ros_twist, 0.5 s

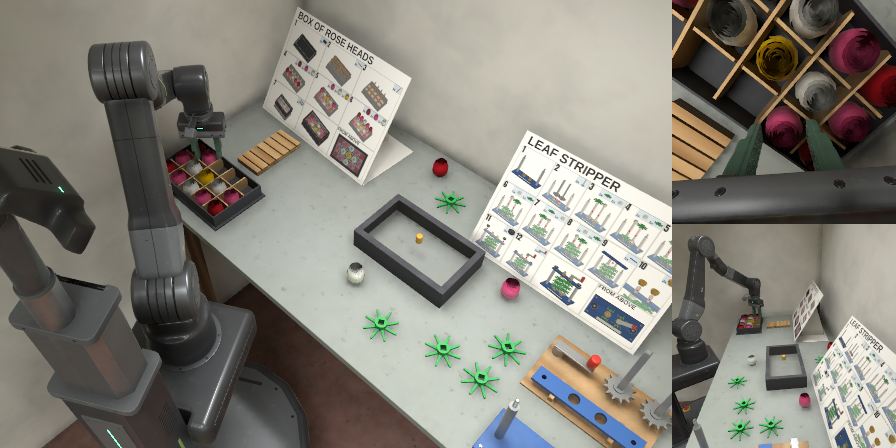R 524 110 53, 0 0 -100, -26 97 0, 44. Base. Camera -513 -497 1151, 62 16 -77, 25 -97 0

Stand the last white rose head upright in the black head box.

twist: {linear: {x: -0.002, y: -0.002, z: 0.031}, angular: {x: 0.00, y: 0.00, z: 0.00}}
gripper: {position: 0.054}
cmd_vel: {linear: {x: 0.000, y: 0.000}, angular: {z: 0.000}}
